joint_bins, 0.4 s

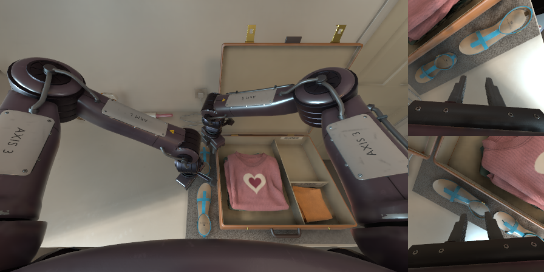R joints 95 5 -126 72 -56 13 34, 543 -37 210, 4 0 -100, -81 -59 -3, 33. L joints 99 14 -126 111 -56 -11 59, 384 49 211, 13 1 -99, -81 58 -10, 35. Torso joints 904. Base. Head 0 52. Camera 133 0 828, 62 0 -79, 0 -100 0

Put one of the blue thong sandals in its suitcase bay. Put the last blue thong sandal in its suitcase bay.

131 119 126 116 126 136 84 90 136 113 126 146 125 116 116 89 125 128 128 128 128 128
